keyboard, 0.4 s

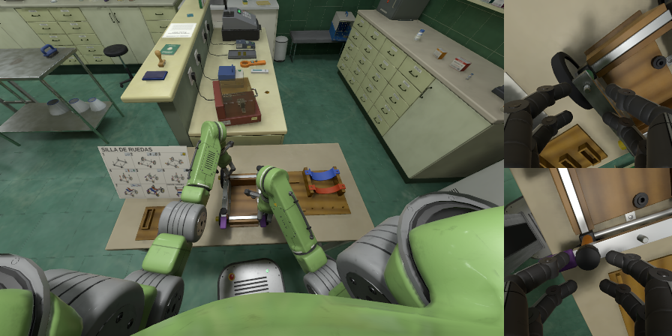R 60 673 240, 0 100 1, 27 -1 96, 40, tips 18 -28 147, 18 28 147, -18 21 146, -18 -21 146. L -135 676 433, 0 100 0, 81 -1 -58, 37, tips 18 27 147, 18 -26 147, -18 -26 147, -18 26 147. Base. Head -8 56. Camera 824, 0 83 56, 100 0 0

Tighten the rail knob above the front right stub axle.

R> f1 x3 thumb 0 1 0 index 0 -1 0 middle 0 1 0 ring 0 -1 0
